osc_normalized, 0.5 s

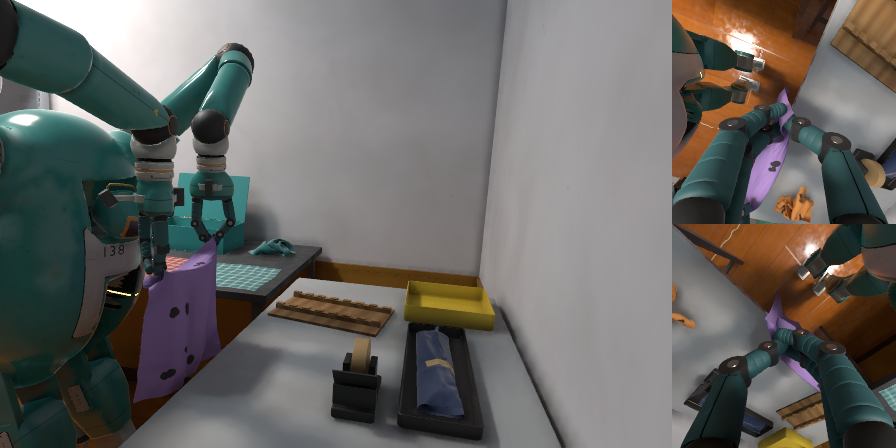R 288 -126 214, -1 0 -100, -71 71 1, 0, tips 0 -3 145, 12 -1 144, -12 8 148. L 298 75 222, -2 8 -100, 97 26 0, 0, tips 0 5 145, 12 -5 147, -12 -2 147. Base. Camera 694 -788 420, -15 98 -17, 99 16 5

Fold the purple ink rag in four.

[0.240, -0.003, -0.122, 0.000, 0.000, 0.000, 1.00, 0.000, 0.000, 0.000, 0.000, 0.000, 0.000, 0.000, 0.000, 0.000, 0.246, 0.007, -0.118, 0.000, 0.000, 0.000, 1.00, 0.000, 0.000, 0.000, 0.000, 0.000, 0.000, 0.000, 0.000, 0.000, 0.000, 0.000, 0.000]
